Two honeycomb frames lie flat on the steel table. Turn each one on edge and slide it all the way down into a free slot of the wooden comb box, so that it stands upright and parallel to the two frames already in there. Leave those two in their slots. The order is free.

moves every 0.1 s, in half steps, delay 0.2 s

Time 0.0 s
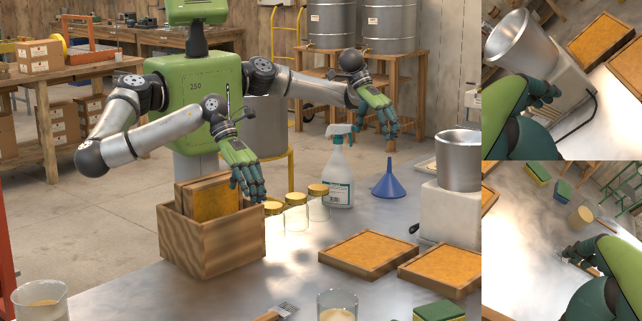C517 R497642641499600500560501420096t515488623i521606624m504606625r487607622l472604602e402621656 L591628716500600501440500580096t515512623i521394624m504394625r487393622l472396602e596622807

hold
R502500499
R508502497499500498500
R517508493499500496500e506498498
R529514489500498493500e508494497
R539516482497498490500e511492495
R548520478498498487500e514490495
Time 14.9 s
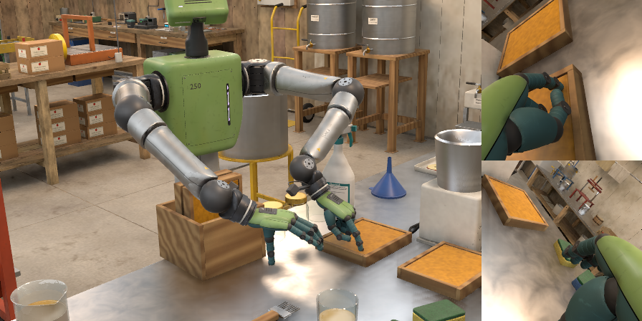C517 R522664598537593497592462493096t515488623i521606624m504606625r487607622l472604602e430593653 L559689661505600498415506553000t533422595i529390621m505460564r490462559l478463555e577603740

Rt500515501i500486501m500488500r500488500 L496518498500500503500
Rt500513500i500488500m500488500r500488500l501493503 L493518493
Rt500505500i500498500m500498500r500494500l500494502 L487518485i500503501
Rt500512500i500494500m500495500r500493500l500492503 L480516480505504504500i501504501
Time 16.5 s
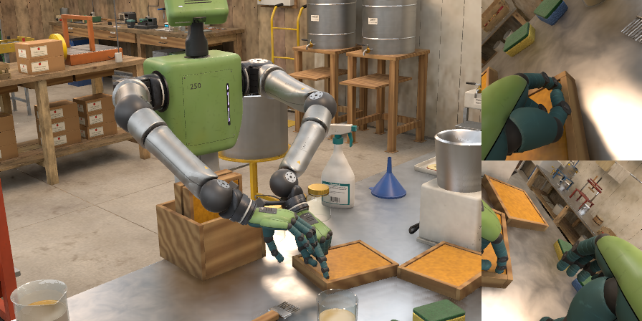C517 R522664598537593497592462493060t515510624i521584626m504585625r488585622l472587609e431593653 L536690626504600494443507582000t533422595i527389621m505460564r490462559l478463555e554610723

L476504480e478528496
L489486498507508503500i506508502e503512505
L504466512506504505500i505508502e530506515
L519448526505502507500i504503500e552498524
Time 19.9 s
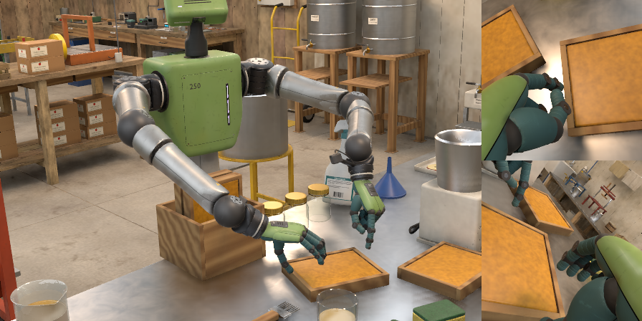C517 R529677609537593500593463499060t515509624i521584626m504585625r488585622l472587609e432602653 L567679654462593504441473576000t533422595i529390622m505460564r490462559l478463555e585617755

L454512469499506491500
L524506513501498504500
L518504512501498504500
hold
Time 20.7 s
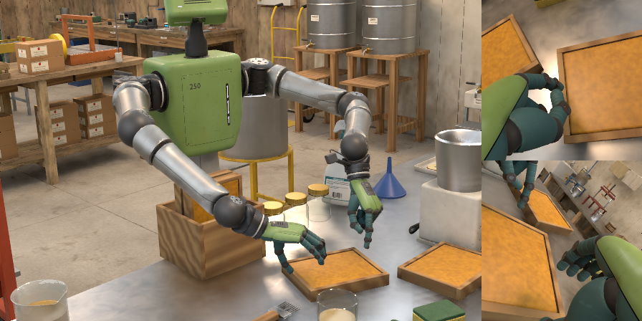C517 R529677609537593500593463499060t515509624i521584626m504585625r488585622l472587609e432602653 L566677651465594503441476577000t533422595i529390622m505460564r490462559l478463555e584617752

L500502500
Le503484498
hold
hold
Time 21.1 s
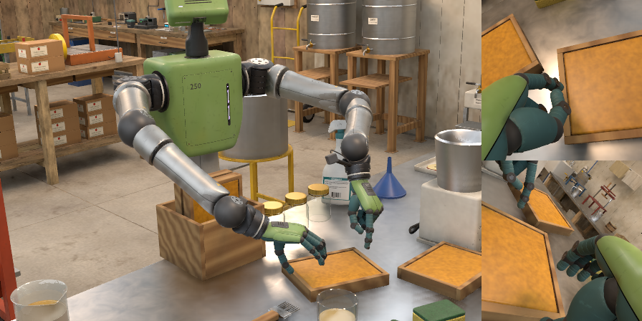C517 R529677609537593500593463499060t515509624i521584626m504585625r488585622l472587609e432602653 L566677651466594503441476577000t533422595i529390622m505460564r490462559l478463555e584615752

hold
hold
hold
hold
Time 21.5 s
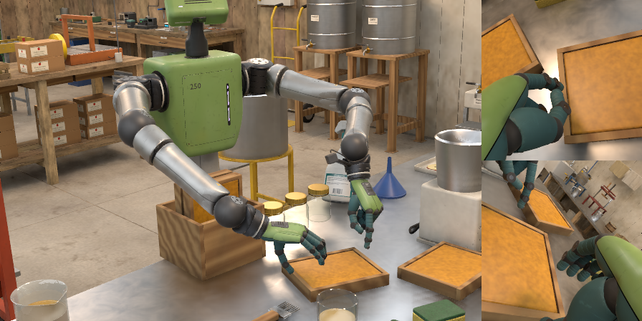C517 R529677609537593500593463499060t515509624i521584626m504585625r488585622l472587609e432602653 L566677651465594503441476577000t533422595i529390622m505460564r490462559l478463555e584614752

hold
hold
hold
hold
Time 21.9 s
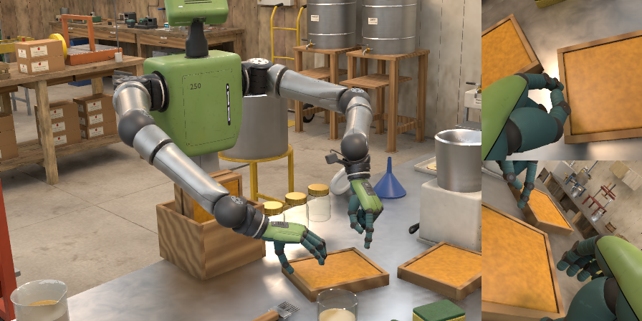C517 R529677609537593500593463499060t515509624i521584626m504585625r488585622l472587609e432602653 L566677651465594503441476577000t533422595i529390622m505460564r490462559l478463555e584614752

hold
hold
hold
hold
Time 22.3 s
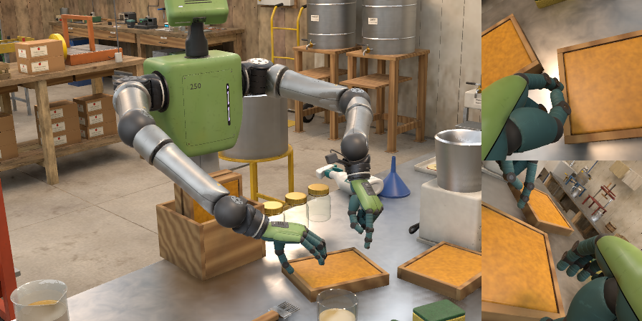C517 R529677609537593500593463499060t515509624i521584626m504585625r488585622l472587609e432602653 L566677651465594503441476577000t533422595i529390622m505460564r490462559l478463555e584614752

hold
hold
hold
hold
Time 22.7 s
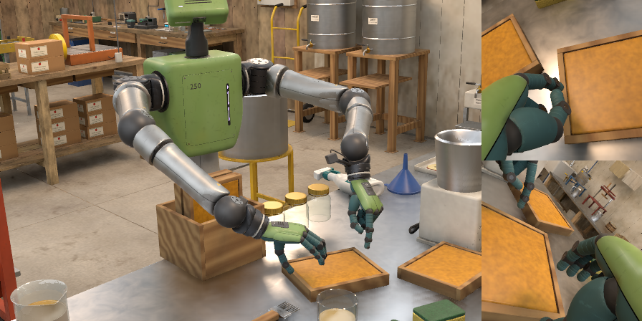C517 R529677609537593500593463499060t515509624i521584626m504585625r488585622l472587609e432602653 L566677651465594503441476577000t533422595i529390622m505460564r490462559l478463555e584614752

R499500516500492500500 L508504501496504498500
R498506531500486500500 L520510503490510497500
R501526529500488500500 L530516503486516498500
R504548519 L537520503485518496500
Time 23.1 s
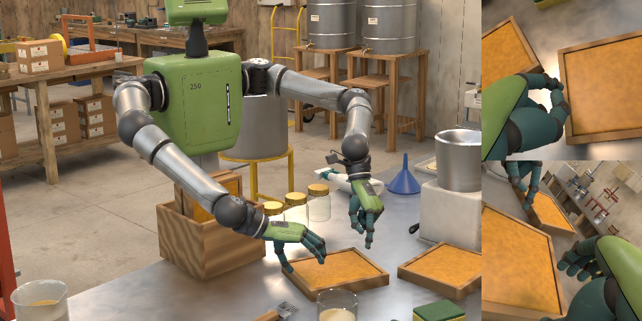C517 R529677611537593501593463503060t515509624i521584626m504585625r488585622l472587609e431602653 L567678651467594502442478579000t533422595i529390622m505460564r490462559l478463555e584614753

R510552510500498500500 L531532502488516497500
R516544508 L521544502489512498500
R523526508 L506546498
R530510511 L495540496497502500500
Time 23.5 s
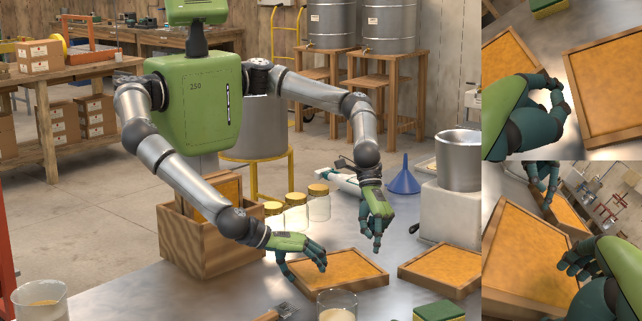C517 R530686615537593503593463507060t515509624i521584626m504585625r488585622l472587609e433608654 L574684652469595497453487587000t533422595i529390622m505460564r490462559l478463555e586618758

R533500511 L487522495
R532502514t501506500 L487510495
R525502511t503511501 Li502500499
R521502512t504514501 Li503500500
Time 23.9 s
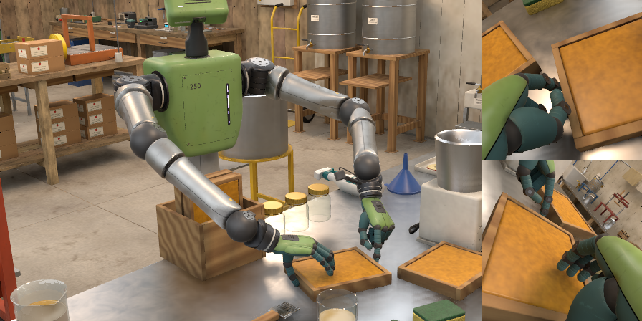C517 R535688617536593502593463507069t513500624i521584626m504585625r488585622l472587609e438611655 L573691651469595495454489588000t533422595i527389621m505460564r490462559l478463555e585623758

R517500510t505517501 L490500497i506502500
R511496509t506520500 L489500498
R510492507500498497500t507522500 Li508504501
R510486507499498498500t507523500
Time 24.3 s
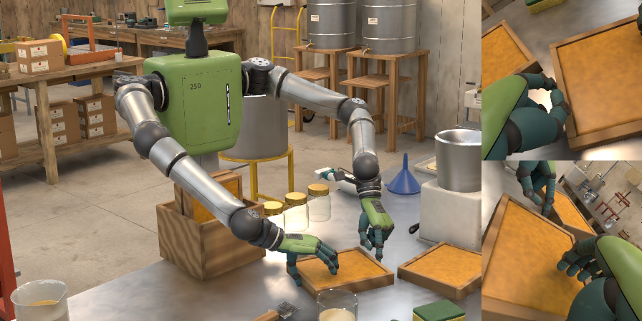C517 R537688617536593502593464507071t511498624i521584626m504585625r488585622l472587609e440611656 L574691651470595495452490587000t533422595i523387620m505460564r490462559l478463555e585623758

R511474509t507524499 Li509505502
R510466507497500500500t506526499 Li510505502
R510474507t506527498 Li511506502
Rt506527498 Li511507503
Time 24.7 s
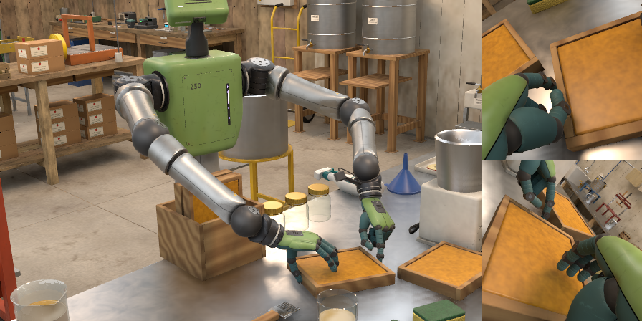C517 R537686617535594501593465508068t514501624i521584626m504585625r488585622l472587609e439609655 L574691651470595494451490587000t533422595i524386619m505460564r490462559l478463555e585623758

R510494507502498499500t506528498 Li512508503
Rt506528498 Li512509503
Rt506529497 Li512510503
R511490509t506530497 Li510510503
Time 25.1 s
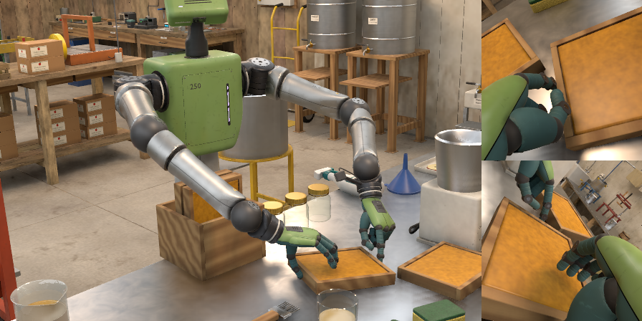C517 R537684617534594500594466509066t514504624i521584626m504585625r488585622l472587609e439606655 L574691651470595494451489586000t533422595i525386620m505460564r490462559l478463555e585623758

R515476511499498498500t506531497 L486500498i511511503
R520460515496498501500 L492500499i511511503
R526444516492498503500t507531496 L498500501i511511503
R530436518491496504500t507531496 L501502502i512510502e500494497
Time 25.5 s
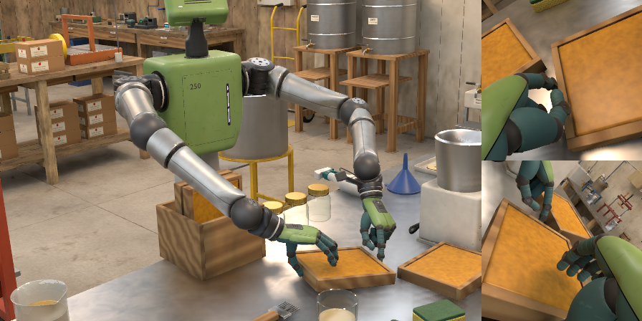C517 R537682618534594499594467510064t515506624i521584626m504585625r488585622l472587609e439605654 L575691651470595494451490586000t533422595i526389621m505460564r490462559l478463555e585623758

R535434522489494505500t506530496 L503502500i511509502
R543436526487494507500 L506502501
R550436528487494507500e534446517 L506504501i509506501
R555438532487494507500t506525496e536454519 L506504501i508504500
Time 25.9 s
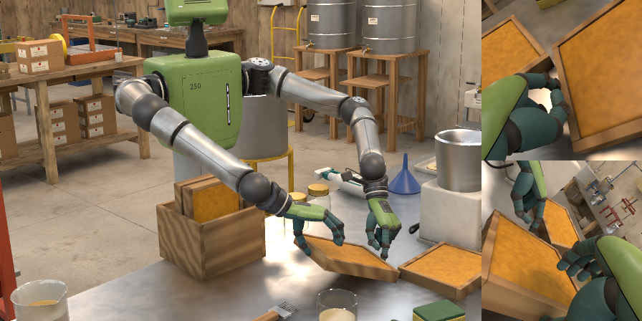C517 R541669619529595491595473516058t516512624i521584626m504585625r488585622l472587609e441593655 L579691652470595495451489587000t533422595i530394622m505460564r490462559l478463555e586622759

R560440533487494507500t506524496e541460523 L510500500i508503500
R566446534487494507500t505523497e547468525 L514496502
R569454534487494507500t505521497e553478529 L507482500i504500500
R569462534487496507500t504520497e554486530 L496474498i503499500
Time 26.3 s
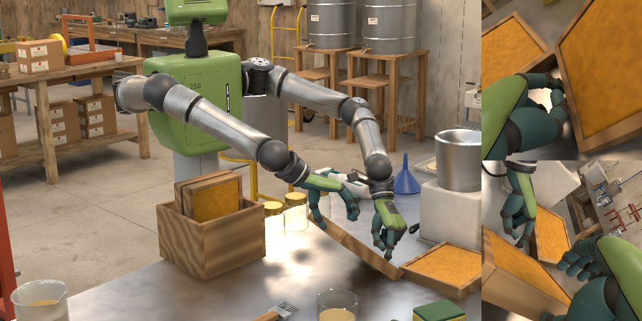C517 R551655624523596482596481522055t516514624i521584626m504585625r488585622l472587609e448581659 L583693653469595495452489587000t533422595i534396623m505460564r490462559l478463555e586623759

R565470532486494505500t503519497e550494528 L475480489i502498499
R551480527488494504500t503518498e542498524 L456494483i505499499
R538488519489496505500t503515498e531500520 L447508481i504499499
R529492516489496505500t503511499 L440512479i507499499
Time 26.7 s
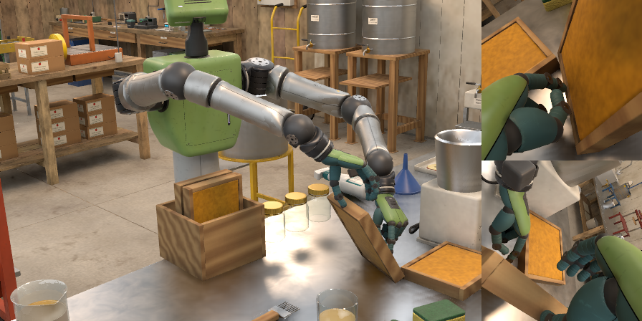C517 R563645629518594473596489527053t516517624i521584626m504585625r488585622l472587609e459576666 L582689653470595495452489587000t533422595i530393622m505460564r490462559l478463555e587621760

R525500514491494504500t504508499 L444510481
R528504515492494503500t505504500 L451512486
R529508516492496503500t507502500e524516513 L466512490t501502502i507504501
R528512515495498503500t508499500e521524509 L484508494
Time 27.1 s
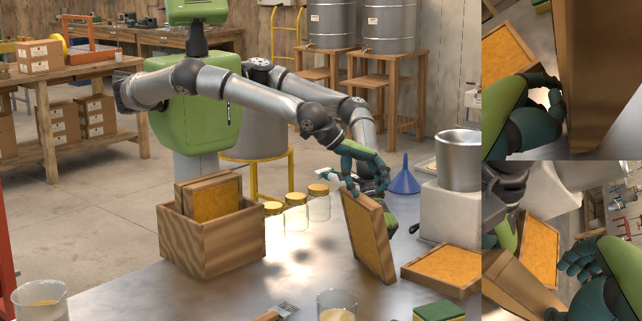C517 R570641632515593465595497531048t512521624i521584626m504585625r488585622l472587609e466574670 L575690650470595494451490587000t532420593i529388620m505460564r490462559l478463555e585622757

R524514513497498502500t509497501e519524506 L494506499t501503502i504503501
R517512510t509495501e513518505 L496504501i503503501
R507508507500500500500t510494501e504512499 L496502501t502503502i503503501
R502500503t510494501 L498498501
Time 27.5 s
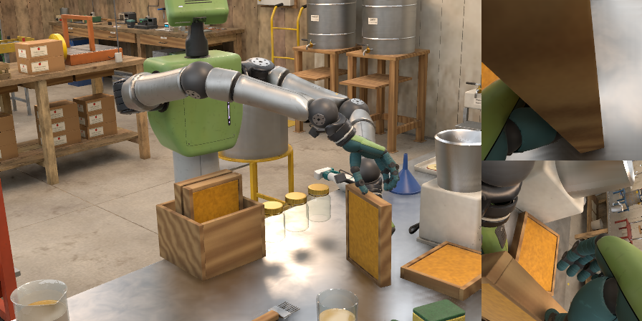C517 R575641634513591461594501533050t512519624i521584626m504585625r488585622l472587609e471577674 L574692650469595494453490587000t532421593i533390621m505460564r490462559l478463555e584623756

R500492503t510494500 L501496502i502503501
R498484501 L504494502i499503501
R499486498t504496500 Lt500500501i498502501
Rt495498500 Lt499499500i497500500
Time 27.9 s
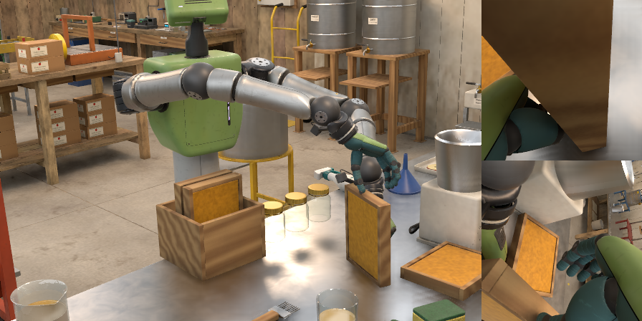C517 R576640635513591461594501533058t521511624i521584626m504585625r488585622l472587609e472578674 L574692650469595495454489588000t534424595i534392622m505460564r490462559l478463555e584623757

Rt493499500 Li496498499
Rt493500500 Lt499499499
Li498498499
R500500500 Lt500499499i499499500
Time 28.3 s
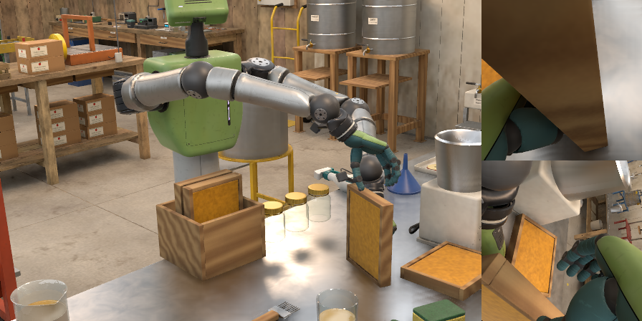C517 R576638634513591461594500533060t517509624i521584626m504585625r488585622l472587609e471577674 L575691650469595495454489588000t533423595i530392622m505460564r490462559l478463555e585623757

R498500501
L501500502
hold
hold
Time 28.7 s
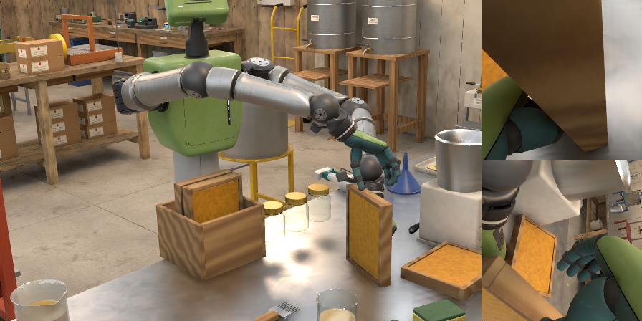C517 R575638635513591461594500533061t515509624i521584626m504585625r488585622l472587609e471577674 L575691650469595495454489588000t533422594i529390621m505460564r490462559l478463555e585623757

hold
R499500498m500499500e495506493 L503500500
R489502488t500505500i500496500m500495500r500495500l500496500e487510485 L513494505
R480508480e479512481 L524486510
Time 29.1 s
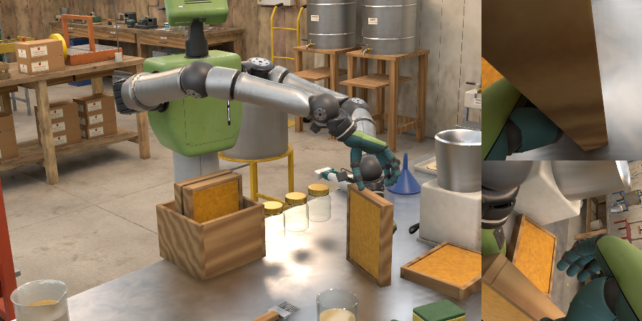C517 R575638635513591461594500533061t515509624i521584626m504585625r488585622l472587609e471577674 L575691650469595495454489588000t533422594i529390621m505460564r490462559l478463555e585623757

R484520484t500505500i500495500m500495500r500495500l500496500e484516484 L522470517
R493532493t500504500i500498500m500499500l500497500 L512460521
R499536498t501514498i500493499m500496499 L508460521
R499528498t500502500i500498500m500499500 L504470517
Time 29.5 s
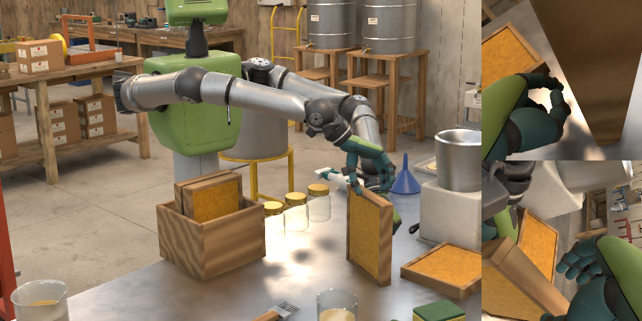C517 R572641632513591461595500533051t515514624i521579626m504579625r488580622l473583610e468579670 L579686653469595495454489588000t533422594i529390621m505460564r490462559l478463555e587621759

R500518500t500498500i500501500 L501482509
Ri500503500
Rt500497500
hold
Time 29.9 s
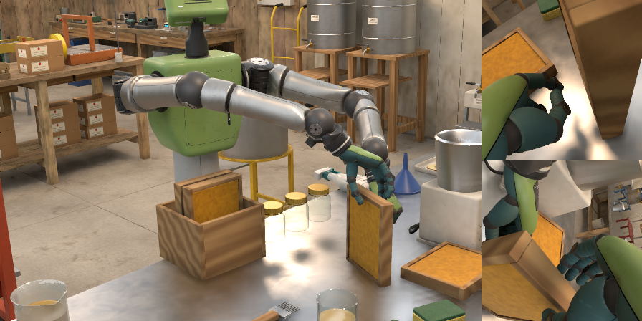C517 R572647631513591461594500533045t515517624i521578625m504578625r488579622l473581610e468583670 L579681656469595495454489588000t533422594i529390621m505460564r490462559l478463555e590618764

Rt500503500i500497500m500497500r500497500l500499500
Rt500505500i500495500m500495500r500495500l500497500
Rm500495500r500495500
Rt500504500i500496500m500495500r500495500l500497500
Rt500504500i500496500m500495500r500495500l500497500
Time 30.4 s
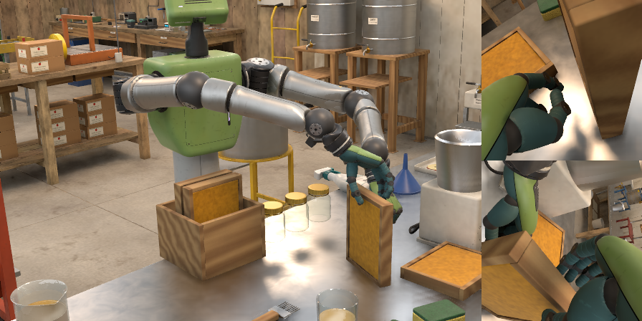C517 R572646631513591461594501533041t515519624i521575625m504574625r488575622l473579610e468583670 L579681656469595495454489588000t533422594i529390621m505460564r490462559l478463555e590618764

Ri500496500m500495500r500495500l500497500
Rt500504500i500496500m500495500r500495500l500496500
Rt500499500i500496500m500495500r500495500
Ri500496500m500495500r500495500l500496500
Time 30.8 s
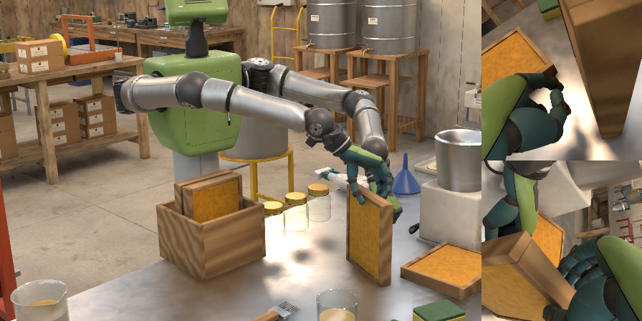C517 R572646631513591461594501533032t515522624i521570625m504568625r488569622l473575610e468583670 L579681656469595495454489588000t533422594i529390621m505460564r490462559l478463555e589618764

Ri500496500m500495500r500495500l500496500
Ri500496500m500499500r500495500l500496500
Ri500496500r500494500l500495500
Ri500496500r500499500l500495500
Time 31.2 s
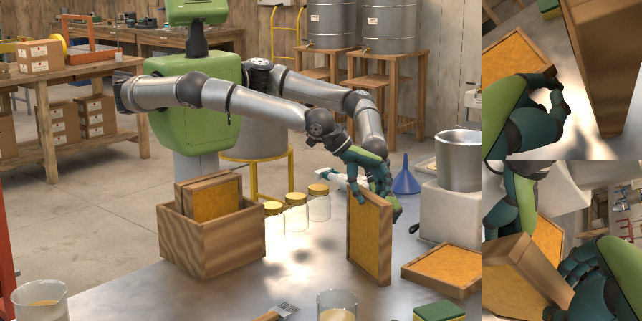C517 R572646631513591461594500533028t515521624i521565625m504563626r488563622l472570610e468583670 L579681656469595495454489588000t533422594i529390621m505460564r490462559l478463555e590618764

Ri500496500l500494500
Ri500495500l500494500
Rt500503500i500499500m500499500r500498499l500494500
Rt500514497i500495498m500496498r500497499
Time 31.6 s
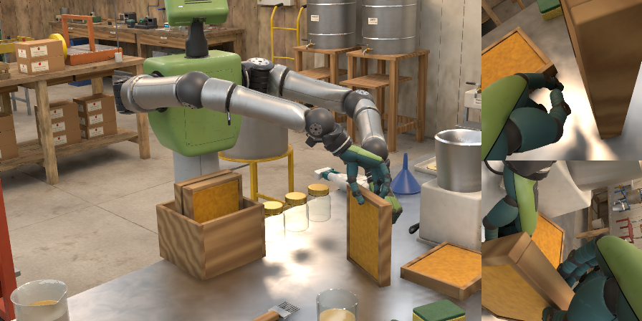C517 R572646631513591461594500533027t515520624i521561626m504564626r488562622l472564610e468583670 L579681656469595495454489588000t533422594i529390621m505460564r490462559l478463555e589618764

Rt502525494i499490496m500493498r500497499
Rt502531490i499485494m500492497r500495498
hold
Rt502530490i500483493m500490496l500498500
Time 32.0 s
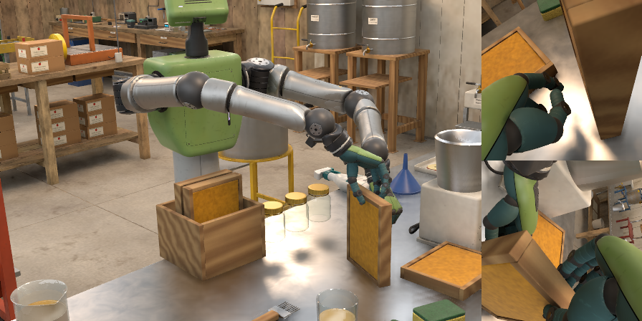C517 R572647631513591461594501533023t516524624i521560625m504562625r487562622l472559610e468583670 L579681656469595495454489588000t533422594i529390621m505460564r490462559l478463555e589618764

hold
R500498500500502500500
hold
hold
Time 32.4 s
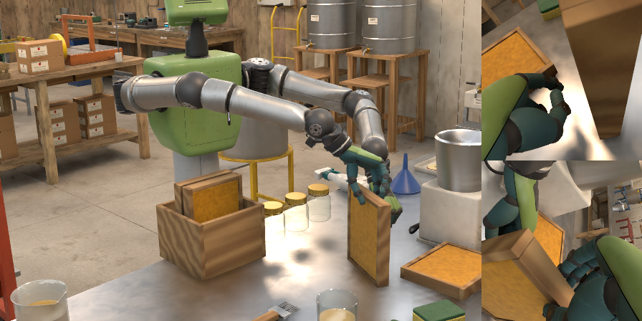C517 R572647631513591461594500533022t517524624i522560625m503562625r487561621l472557610e468583670 L579681656469595495454489588000t533422594i529390621m505460564r490462559l478463555e589618764

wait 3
R501498504t500530490
hold
hold
R500498500
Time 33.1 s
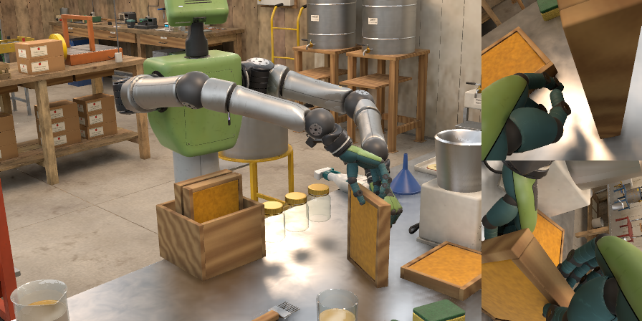C517 R572647631513591461595500532022t516524624i522560625m503562625r487561621l472557610e468582670 L579681656469595495454489588000t533422594i529390621m505460564r490462559l478463555e590618764

hold
R498486501
R493466505
R489438505500498500500
R480414507
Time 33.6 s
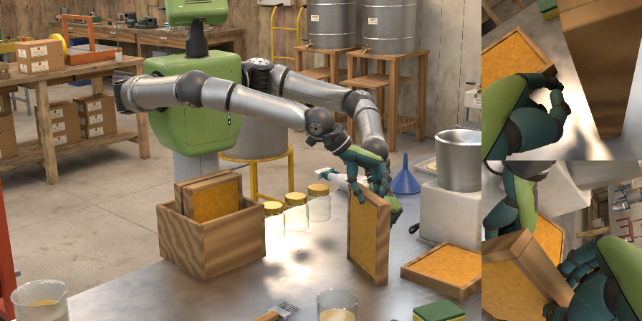C517 R572645632513591461595501532022t517524624i522560625m503562625r487561621l472557610e468582670 L580681656469595495454489588000t533422594i529390621m505460564r490462559l478463555e590618764

R469408515500492500500
R456412524498482501500
R443418531498474501500t499530490i498482493r501496499
R434424535498468501500
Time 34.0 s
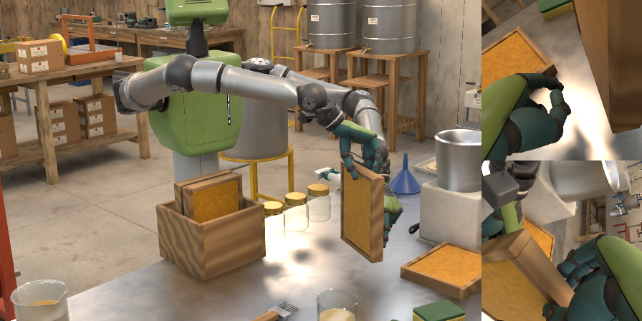C517 R567629634515591462593501537022t517524624i522560625m503562625r487561621l472557610e462571669 L580681656469595495454489588000t533422594i529390621m505460564r490462559l478463555e589618764

R429430538498466501500 L504500495500502497500
R426432541498464501500 L515500487500504493500
R426434541498462501500t498529490m501491496r501495498 L527500476498506487500
R427434540498462501500 L537502466498510480500
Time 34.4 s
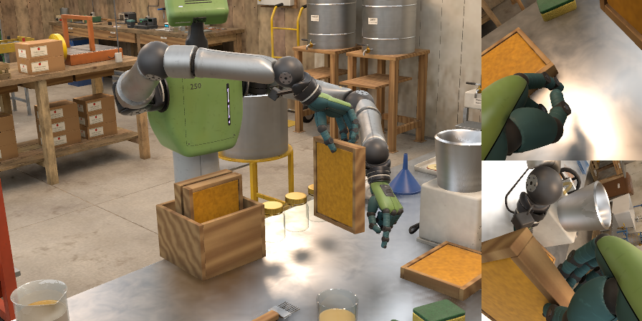C517 R553614642523591464582502558022t517525624i521560626m503562625r487561622l472557610e445562664 L580681655470595496455490589000t533422594i529390621m505460564r490462559l478463555e589618763

R425432539497462502500 L541504461498512477500e481492460
R425434539497462502500 L541504458498512477500
R426434541500462503500 L544502459495512476500
R427438540500462503500 L542504463497512478500
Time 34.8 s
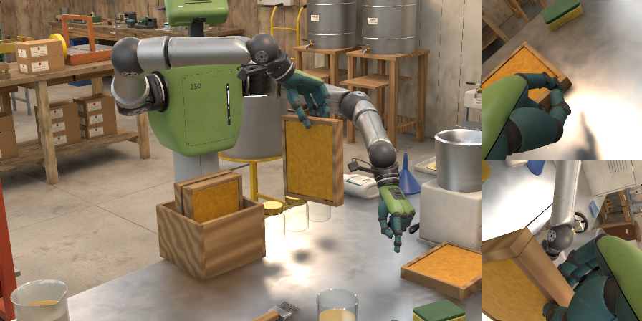C517 R538600651532590470563504578022t517525624i521560626m504562625r488561621l472557610e430559662 L589682648484599497461497592000t533422594i529390621m505460564r490462559l478463555e586617757

R426442538497462502500 L538504468498510480500
R427450535497462502500 L526502474498506484500
R426460533498462501500 L516502484497504490500
R424470532500462503500 L508500494
